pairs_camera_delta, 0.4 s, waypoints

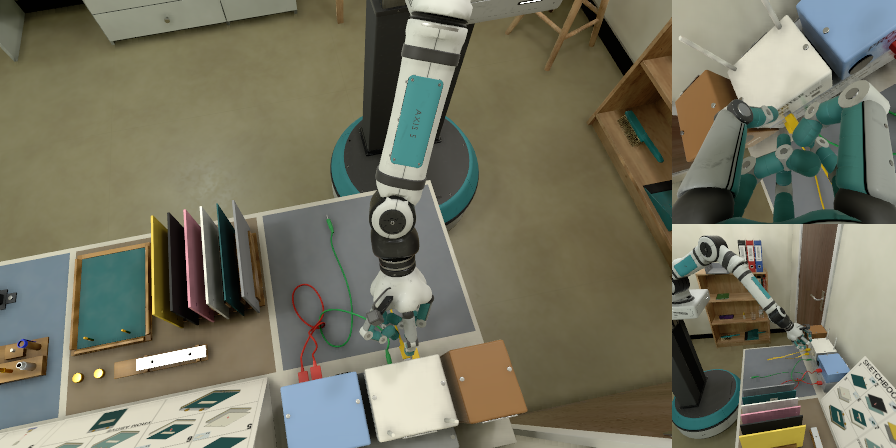R 126 208 757, 15 90 41, -10 -39 91, 29, tips 0 -25 147, 26 -8 108, 15 21 146, -10 13 147, 20 6 93. Base. Camera 927, -4 -40 -91

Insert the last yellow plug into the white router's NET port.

position x=+0 y=+0 z=-1 rotation rx=-0.5 ry=-1.2 rz=-0.9 grip=-1 thumb thumb_x=+0 thumb_y=-1 thumb_z=+0 index index_x=+0 index_y=+0 index_z=+0 middle middle_x=+0 middle_y=+0 middle_z=+1 ring ring_x=+0 ring_y=+0 ring_z=+0 little little_x=+0 little_y=+0 little_z=+0 | base forward=+0 left=+0 turn_left=+0.0
